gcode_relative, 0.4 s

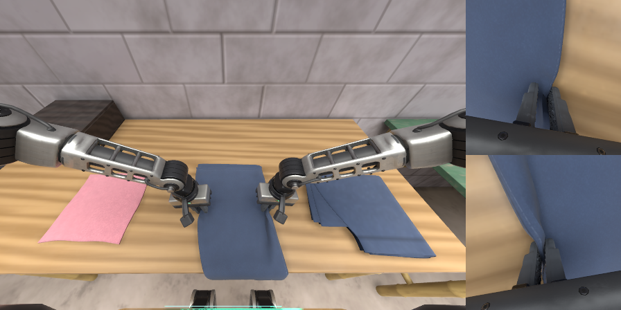R 340 -113 816, 0 16 -99, 0 99 16, 8. L 335 107 815, 1 -18 -98, -1 98 -18, 16. Base. Head 0 48. Camera 118 0 1335, 67 0 -74, 0 -100 0

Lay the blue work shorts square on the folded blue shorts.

T1 G91 G1 X0.0 Y0.0 Z0.0 A0.0 B0.0 C0.0 S4.9
T2 G91 G1 X0.1 Y-2.9 Z0.2 A-4.5 B0.0 C-0.1 S8.8
